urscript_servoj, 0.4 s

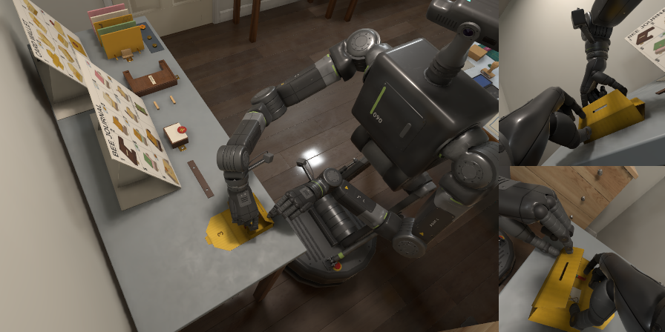R joints 55 14 -47 78 66 -85 -43, 505 -24 827, 0 -12 -99, 6 99 -12, 40, tips 15 9 115, 15 85 116, 6 44 75, -10 40 66, -22 39 60. L joints 10 11 -62 106 -81 -72 87, 433 16 840, 85 9 -53, -51 -15 -85, 8, tips 15 -30 124, 15 -62 126, 6 -44 75, -10 -40 66, -22 -39 60. Torso joints 268. Base. Camera 755 302 1738, -32 -44 -84, -88 47 9
servoj([0.9619, 0.2531, -0.8154, 1.3655, 1.1497, -1.4780, -0.7423]) # right
rq_move(149) # right
set_thumb([0.015, 0.009, 0.115]) # right
set_index([0.015, 0.085, 0.116]) # right
set_middle([0.006, 0.044, 0.075]) # right
set_ring([-0.010, 0.040, 0.066]) # right
set_little([-0.022, 0.039, 0.060]) # right
servoj([0.1799, 0.1888, -1.0783, 1.8458, -1.4171, -1.2602, 1.5122]) # left
rq_move(234) # left
set_thumb([0.015, -0.030, 0.124]) # left
set_index([0.015, -0.062, 0.126]) # left
set_middle([0.006, -0.044, 0.075]) # left
set_ring([-0.010, -0.040, 0.066]) # left
set_little([-0.022, -0.039, 0.060]) # left
set_torso([0.268])
set_base([0.000, 0.000, 0.0000])

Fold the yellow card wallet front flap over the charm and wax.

servoj([0.9596, 0.2501, -0.8235, 1.3556, 1.1419, -1.4759, -0.7447]) # right
rq_move(146) # right
set_thumb([0.014, 0.010, 0.116]) # right
set_index([0.014, 0.089, 0.118]) # right
set_little([-0.021, 0.039, 0.059]) # right
servoj([0.2033, 0.1393, -0.9522, 1.9872, -0.9781, -1.2871, 1.1715]) # left
rq_move(230) # left
set_index([0.014, -0.064, 0.126]) # left
set_middle([0.006, -0.044, 0.074]) # left
set_little([-0.021, -0.039, 0.060]) # left
